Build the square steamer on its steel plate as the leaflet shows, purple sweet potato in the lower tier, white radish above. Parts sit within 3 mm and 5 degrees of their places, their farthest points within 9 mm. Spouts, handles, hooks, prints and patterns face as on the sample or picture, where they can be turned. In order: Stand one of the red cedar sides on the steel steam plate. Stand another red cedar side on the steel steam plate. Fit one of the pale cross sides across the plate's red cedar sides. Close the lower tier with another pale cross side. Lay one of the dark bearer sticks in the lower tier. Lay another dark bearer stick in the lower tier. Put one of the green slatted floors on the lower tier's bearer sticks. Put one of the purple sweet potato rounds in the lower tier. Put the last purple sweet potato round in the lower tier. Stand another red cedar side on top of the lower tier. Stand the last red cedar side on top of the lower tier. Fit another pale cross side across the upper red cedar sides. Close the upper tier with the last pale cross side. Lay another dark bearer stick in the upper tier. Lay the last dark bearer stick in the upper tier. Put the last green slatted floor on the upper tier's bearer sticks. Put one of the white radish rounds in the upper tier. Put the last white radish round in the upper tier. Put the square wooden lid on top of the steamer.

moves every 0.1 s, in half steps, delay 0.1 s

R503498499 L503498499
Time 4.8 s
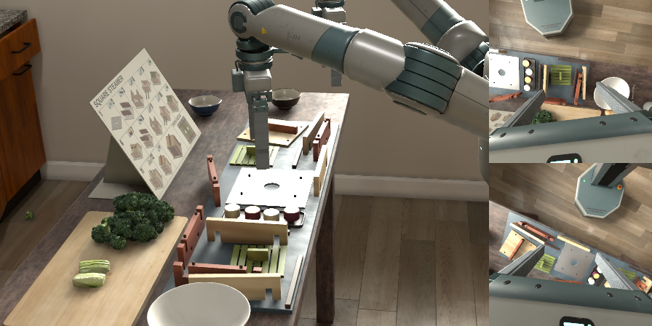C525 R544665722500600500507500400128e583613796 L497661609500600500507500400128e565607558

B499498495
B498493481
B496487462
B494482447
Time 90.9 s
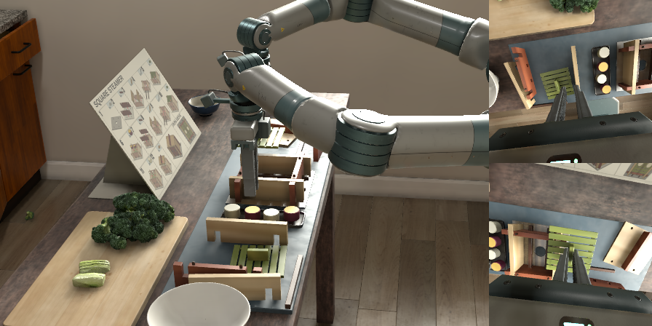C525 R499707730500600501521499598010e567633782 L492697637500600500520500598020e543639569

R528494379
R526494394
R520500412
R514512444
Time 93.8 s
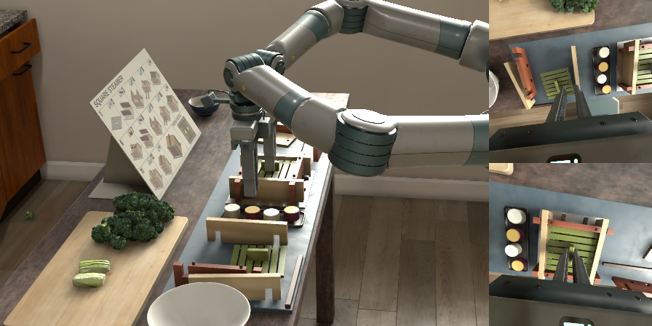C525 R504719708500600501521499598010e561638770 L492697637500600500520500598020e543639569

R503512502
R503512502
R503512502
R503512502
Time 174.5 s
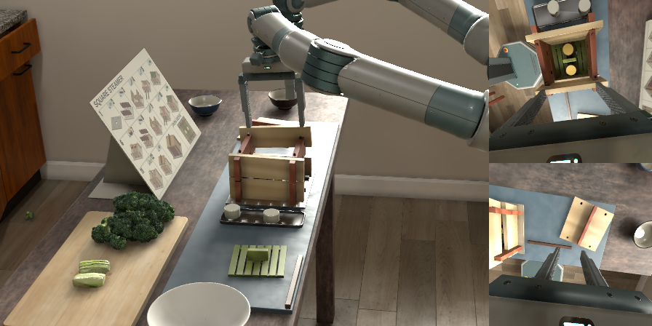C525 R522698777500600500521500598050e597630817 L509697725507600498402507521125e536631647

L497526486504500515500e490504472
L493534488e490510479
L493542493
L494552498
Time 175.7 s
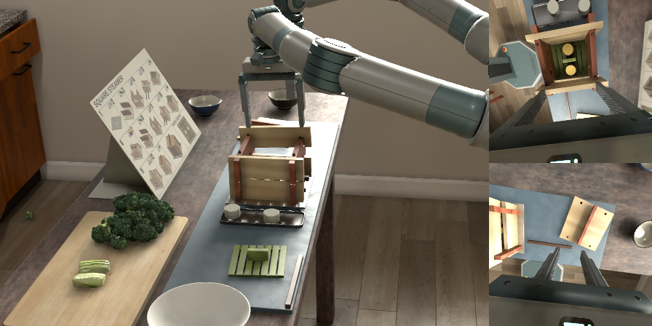C525 R523697777500600500521500598050e597630817 L508697725505600499402505521125e536632647

L509552501501500506500
L516550491501500503500
L507548486503500509500
L498548484505500518500
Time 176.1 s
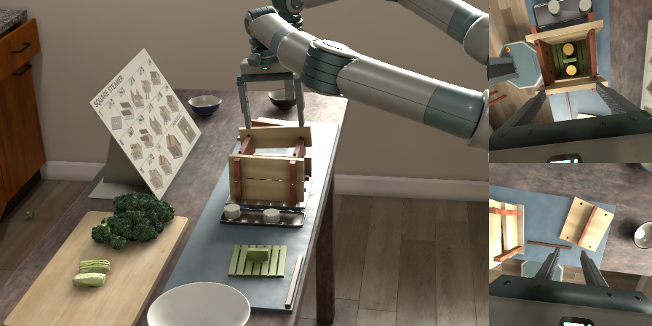C525 R522698777500600500521500598050e597630817 L509698725508600499403508521125e535632647

L496550492
L494554498
L494558501
Le496510492
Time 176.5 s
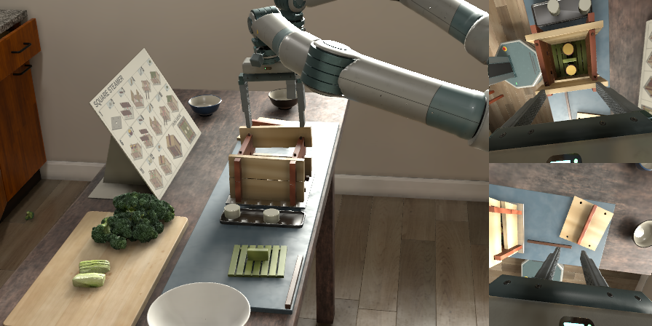C525 R523697777500600500521500598050e597630817 L509697725506600500402506521125e535633646

hold
hold
hold
L497542498
R498500496500502500500 L497528498
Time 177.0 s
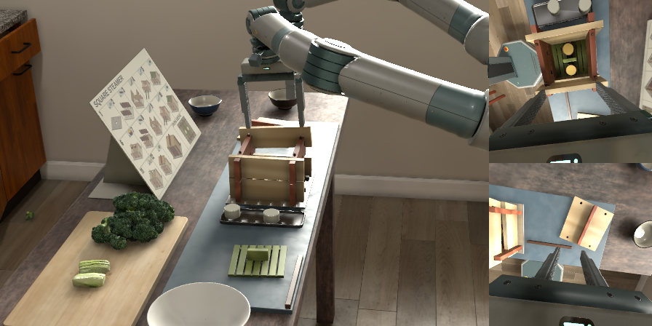C525 R522697777500600500521500598050e597630817 L508697725507600499402507521125e536632647

R493498481500516500500 L497514498
R491494463500530500500e481484478 L498498496
R489490449500540500500 L498484496
R489490444500544500500 L496472495505500513500
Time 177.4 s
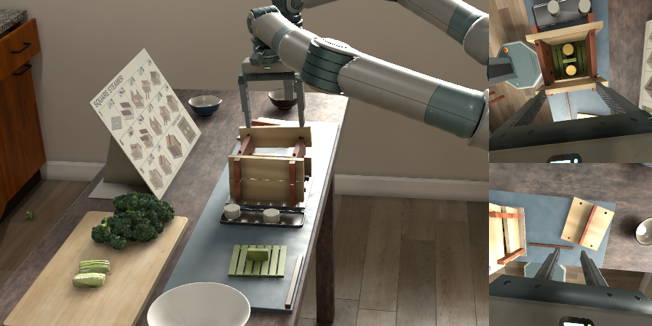C525 R521697774500600500531500595050e595628814 L508697725505600499402505521125e536630645

R489490444500544500500 L498468492514500507500
R489490444502546501500 L500474486526500501464
R489492444502546501500 L498486477538500494500
R488492443500546500500 L497494472543500490500e473532383
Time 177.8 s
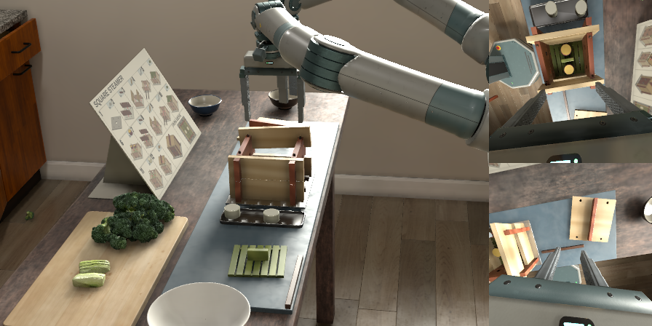C525 R519695765500600500556500583050e591624808 L508693724502600508402500521095e534629634

R486494445500544500500 L496498471546500490500
R488494446500544500500 L497500472546500490500
R488494446500544500500 L499500473546500490500
R488492446499546502500 L497502472546500490500
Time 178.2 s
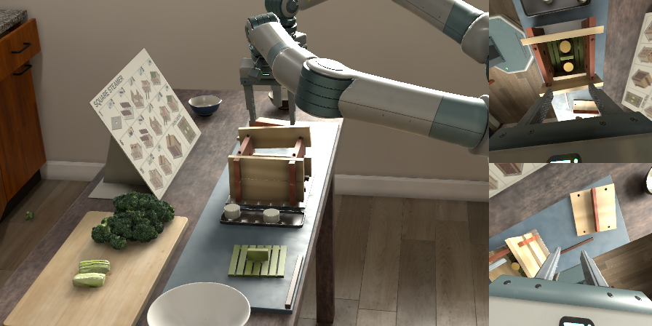C525 R516695755500600501576499565050e586622802 L507692719507594534402500521089e531637613

R488492446499546502500 L497508472546500490500
R488492446500546500540 L496518473540500491500
R488492446500546500540 L499530480529500493500e502568436
R488492446500544500540 L501542491e500546471
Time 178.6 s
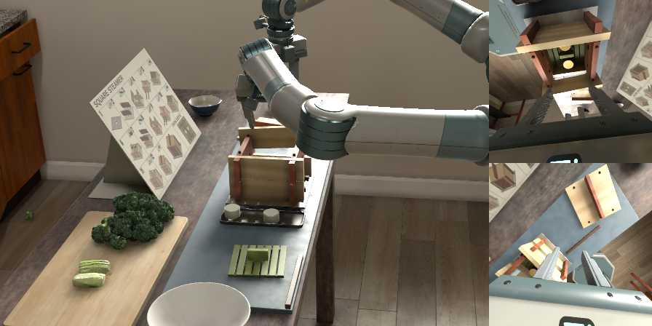C525 R514693746500600500591500541086e582619796 L506694714512581557402500521089e530650596

R490492447499544502535e475482452 L502544497
R489492449499544502500 L503540502
R490492447500546500500 L503536499
R488494446500546500500 L503532499
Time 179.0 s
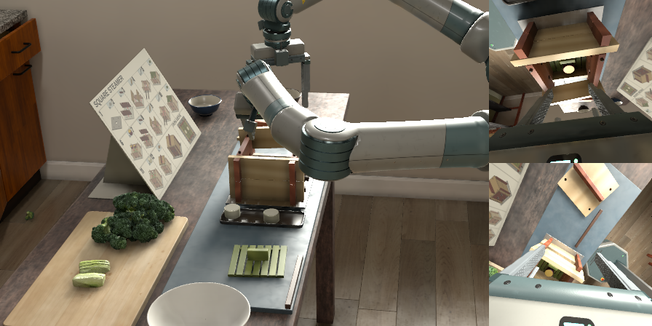C525 R511692737500600500599500515125e579615788 L506701714513579560402500521089e530655595

R488496446500546500500 L503522499
R489500449500544500500
R491510460500536500500
R494518469499526502500
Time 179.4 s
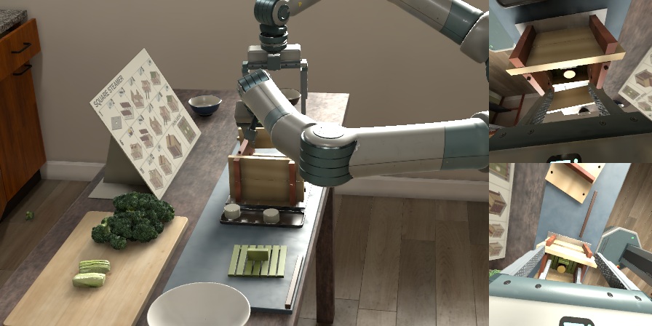C525 R509692728500600500599500488125e575613780 L506705714513579560402500521089e530656595

R500518483
hold
R503502499
R502498501500500500500
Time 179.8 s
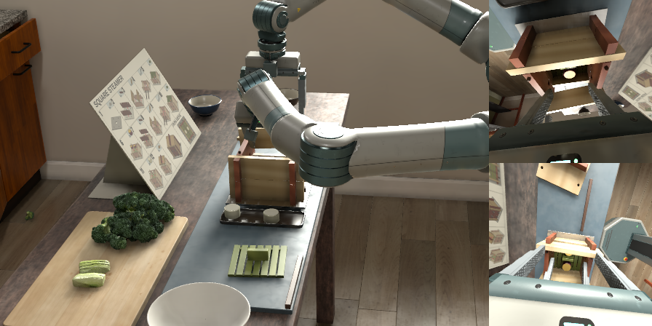C525 R508694725500600500598500479125e574614778 L506705714513579560402500521089e530656595

hold
hold
hold
hold
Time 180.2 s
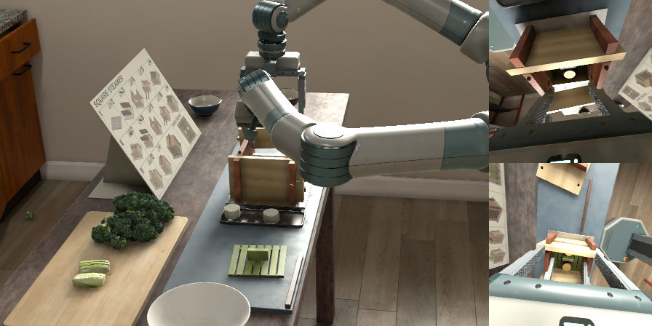C525 R508694725500600500598500479125e574614778 L506705714513579560402500521089e530656595

L502498501
L502500504
hold
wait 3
R503504499500500500475 L503498499500500500518
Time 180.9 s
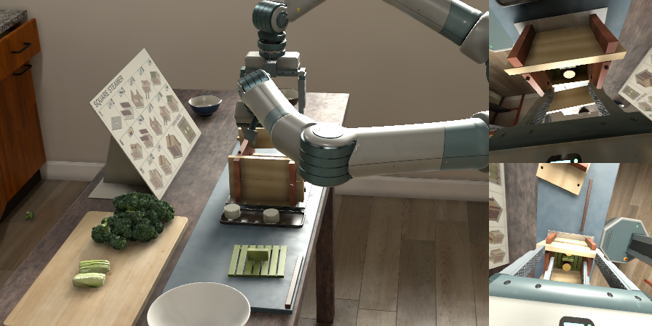C525 R508694725500600500598500479125e574614778 L506705714513579560402500521089e530656595

R503508499
R503512499 L503500499
R503512499
R503510499
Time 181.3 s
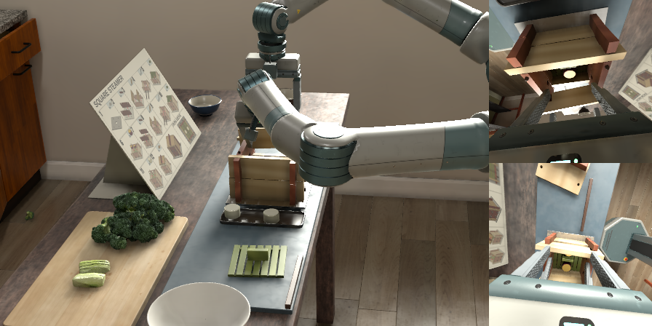C525 R508696725500600500598500479100e574615778 L506705714513579560402500521103e530656595

R502510501
R502512501
R502516501
R502520501
